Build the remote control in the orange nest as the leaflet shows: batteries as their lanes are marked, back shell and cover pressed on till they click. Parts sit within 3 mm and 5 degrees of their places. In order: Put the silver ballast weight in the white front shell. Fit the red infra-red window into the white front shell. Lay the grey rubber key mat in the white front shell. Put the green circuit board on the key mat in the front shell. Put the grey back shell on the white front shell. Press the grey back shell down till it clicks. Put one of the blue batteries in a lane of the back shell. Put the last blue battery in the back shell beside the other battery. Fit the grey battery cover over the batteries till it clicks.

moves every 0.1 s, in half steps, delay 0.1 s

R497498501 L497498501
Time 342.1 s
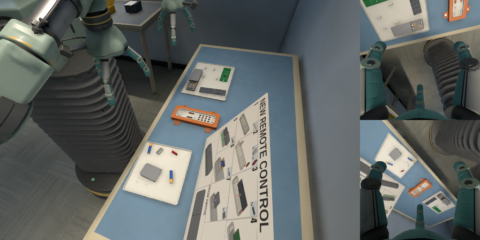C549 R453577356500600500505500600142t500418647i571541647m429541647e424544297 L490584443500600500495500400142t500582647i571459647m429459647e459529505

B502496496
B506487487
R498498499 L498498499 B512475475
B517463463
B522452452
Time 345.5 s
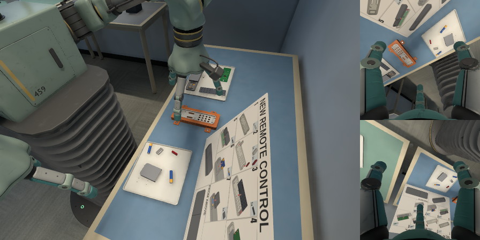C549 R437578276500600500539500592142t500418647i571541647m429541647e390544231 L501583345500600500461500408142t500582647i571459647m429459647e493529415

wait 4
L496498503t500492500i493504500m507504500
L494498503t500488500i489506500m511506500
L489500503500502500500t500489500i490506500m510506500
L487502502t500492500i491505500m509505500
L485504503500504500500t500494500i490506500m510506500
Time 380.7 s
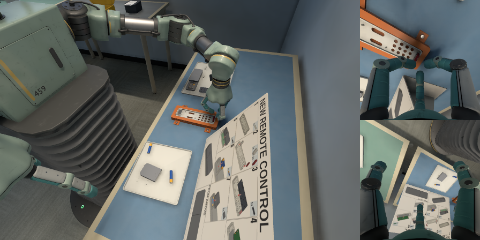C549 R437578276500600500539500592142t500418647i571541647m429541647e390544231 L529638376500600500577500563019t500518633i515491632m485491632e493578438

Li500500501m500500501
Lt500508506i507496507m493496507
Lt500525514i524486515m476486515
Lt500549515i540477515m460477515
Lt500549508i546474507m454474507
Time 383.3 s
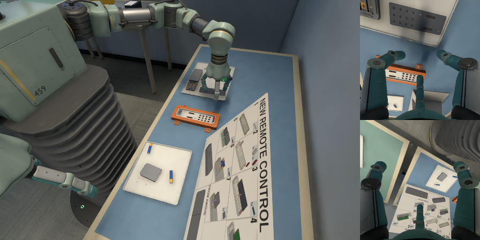C549 R437577276500600500539500592142t500418647i571541647m429541647e390544231 L531632407500600500592500539071t500545647i537479647m463479647e485571463

L501508567500518500500t500499500i499500500m501501500
L501512563500516500500t500494499i496502499m504502499
L501514556500514500500t500497500i503498500m497498500
L499514546500512500500t500498500
L501512535501510498500
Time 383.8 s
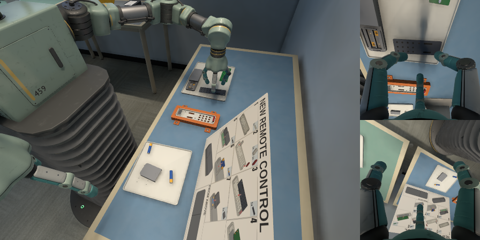C549 R437577276500600500539500592142t500418647i571541647m429541647e390544231 L532635422500600500596500527064t500542647i533481646m466481646e480570470

L500508525
L498506515
L498502508500502500500
hold
hold
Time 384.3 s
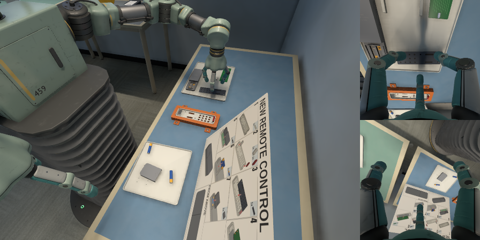C549 R437577276500600500539500592142t500418647i571541647m429541647e390544231 L532637426500600500597500523067t500542647i536479646m465480646e478570472

hold
hold
hold
hold
L497496498
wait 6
L497506501500498500500
L495516502
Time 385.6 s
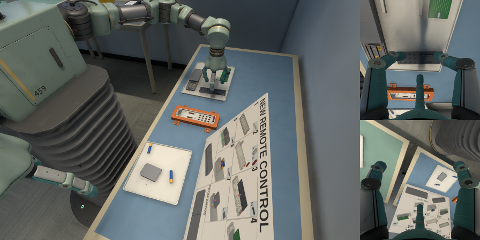C549 R437577276500600500539500592142t500418647i571541647m429541647e390544231 L532637426500600500597500523067t500542647i536479646m465480646e478570472

L495524502
L495524502
L497522501
L497518501
L498514499
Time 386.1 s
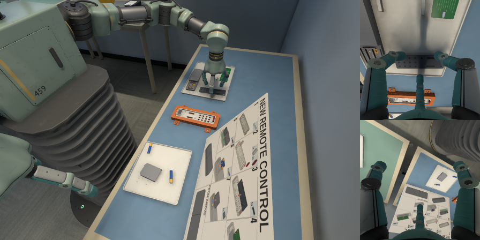C549 R437577276500600500539500592142t500418647i571541647m429541647e390544231 L532643427500600500597500524067t500542647i536479646m465480646e478573472

L497512498
L498508499
L498504499
hold
hold
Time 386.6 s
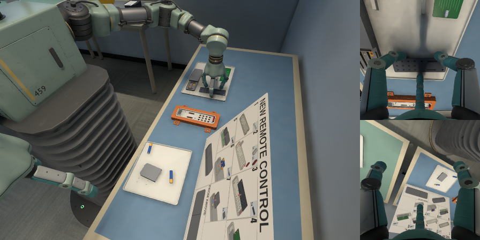C549 R437577276500600500539500592142t500418647i571541647m429541647e390544231 L532646427500600500597500524067t500542647i536479646m465480646e478574471

Lt500496500i497502500m503502500
Lt500488500i490506500m510506500
Lt500496499i496503499m504503499
Lt500493498i491505498m509505498
L497498501
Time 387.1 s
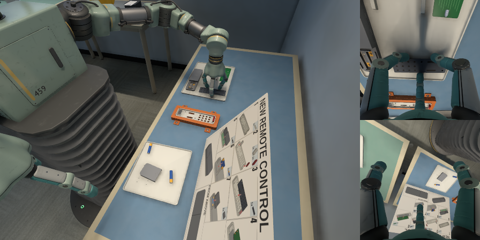C549 R437577276500600500539500592142t500418647i571541647m429541647e390544231 L532646426500600500597500524052t500534646i529484645m471483646e478574471

hold
L497498501t500496500i495502499m506503499
L497496501t500496500i494503499m506503499
L497492501m506503499
L497486501t500496500i493502499m507504499
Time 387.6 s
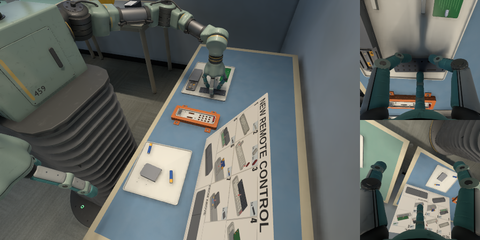C549 R437578276500600500539500592142t500418647i571541647m429541647e390544231 L532645427500600500597500524042t500529645i525487645m474485646e478574472

L498478499t500497499
L498470499t500497499i495501499
L498466499
L497466501t500499500i497500500m507504498
L499466502i498499500m506503498
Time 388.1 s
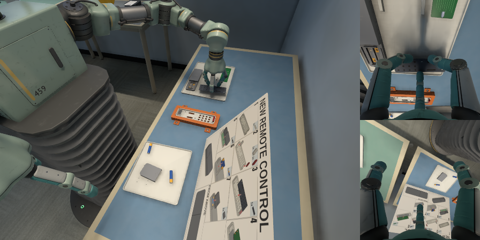C549 R437577276500600500539500592142t500418647i571541647m429541647e390544231 L532640426500600500597500524041t500528645i524488645m473485647e478571472

L497470501m505503498
L498476499t500501500i499498500
L498486499i500498500m503502499
Lt500502500i501497500m502501499
Lt500501500
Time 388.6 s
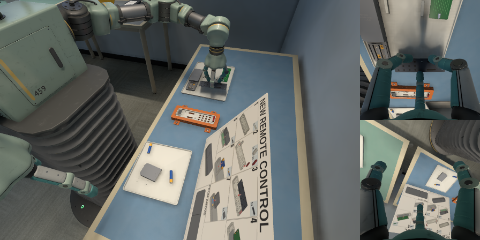C549 R437577276500600500539500592142t500418647i571541647m429541647e390544231 L532635427500600500597500524042t500529646i524488645m474485646e478570473

Lt500498499i498500499m505503498
Lt500496499i495502499m507504498
hold
Li495501499
hold
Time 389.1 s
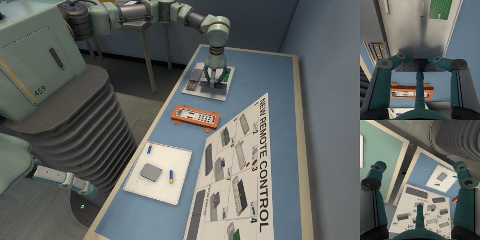C549 R437577276500600500539500592142t500418647i571541647m429541647e390544231 L532636427500600500597500524040t500527645i524489645m474485646e478570473

Lt500499500i496500499
Li498499499m505503498
Lt500501500m504502498
Li500498500m503502499
hold
L497494498500502500500t500498500i497500499m506503498
L492488491500516500500i496501499m507504498
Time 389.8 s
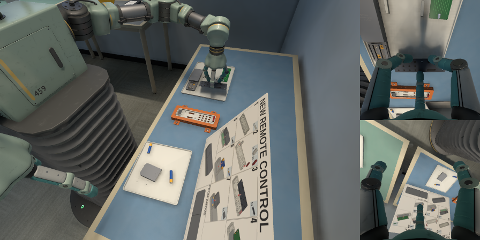C549 R437577276500600500539500592142t500418647i571541647m429541647e390544231 L532635427500600500597500523041t500528645i524488645m474485646e478570473

L487480479500534500500
L482474467500558500500
L478472458500576500500t500499499i497499499m505503498
L475476454500588500500t500500499i499499500m504502499
L474480453500590500500t500501500i500498500m503502499
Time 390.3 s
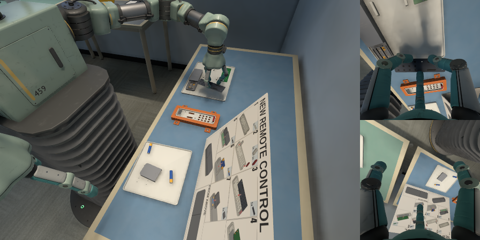C549 R437577276500600500539500592142t500418647i571541647m429541647e390544231 L528631419500600500597500477040t500528645i524488645m474485646e480567471

L475484454500590500500t500500501i498499500m504502499
L477488455500590500500t500498500i496500499m506504498
L477492455500592500500t500497499m507504498
L476494457500592500500t500498499i497500499m505503498
L476496457500590500500t500499500i498499500m504502499
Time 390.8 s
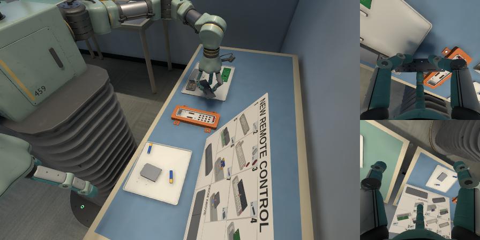C549 R437577276500600500539500592142t500418647i571541647m429541647e390544231 L523629409500600500557500418040t500528645i524488645m474485646e483564467

L476498457499590502500t500501500i499499500m503502499
L478502458499590502500
L478504458498592499500i500498500m502501499
L478506458498590499500
L476506457500590500500t500499500i498499500m504502499
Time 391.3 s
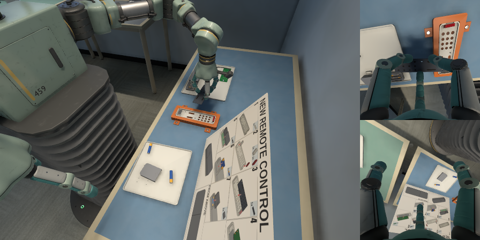C549 R437578276500600500539500592142t500418647i571541647m429541647e390544231 L518630399500600500489500401041t500529645i524488645m474485646e486563461

L476510457500590500500t500497500i496501499m506504498
L476512457500592500500
L476516457498592499500
L475518454500592500500t500499499i498500499m504502498
L475522454500590500500t500501500i500499500m503502499
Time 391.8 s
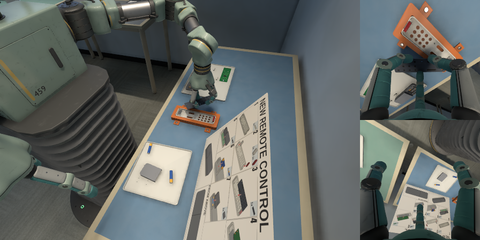C549 R437578276500600500539500592142t500418647i571541647m429541647e390544231 L513634389500600500425500434040t500528646i524488645m474485646e490562454

L475526454500588500500t500502500i501498500m502501499
L479526460500574500500t500501500
L483522470500556500500i499499500m503502499
L489512482500532500500t500497499i496501499m505503498
Lt500496499i495502499m506504498
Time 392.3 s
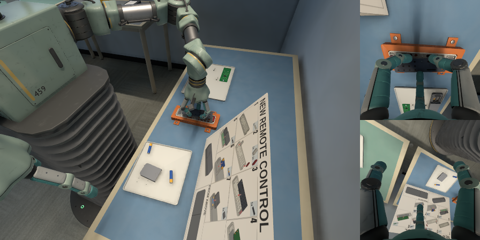C549 R437578276500600500539500592142t500418647i571541647m429541647e390544231 L509639380500600501402500482042t500529646i524487645m475485646e493563446

hold
hold
Lt500498500
L497498501t500499500i498499499m504502499
Lt500501500i499498500m503502499
Lt500502500i501497500m501501499
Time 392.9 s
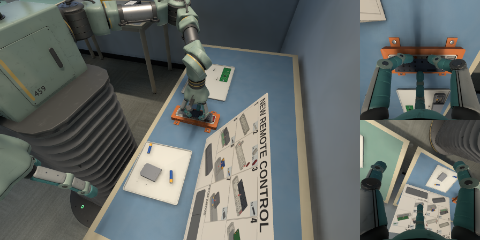C549 R437578276500600500539500592142t500418647i571541647m429541647e390544231 L509639380500600500402500483039t500527645i523488645m474485646e493563446

Lt500503501i502497501m501500500
hold
Lt500498499i497501499m505503499
Lt500496498i495502498m506503498
Lm505503498
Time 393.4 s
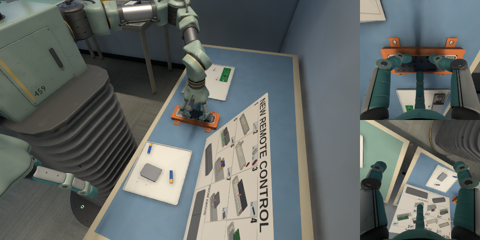C549 R437578276500600500539500592142t500418647i571541647m429541647e390544231 L509639380500600500402500483041t500528645i524487645m475486646e493563446

L499498502t500498500
Lt500498500i495501499m506503498
hold
Li496501499
L498498503t500499499i497500499m505502498
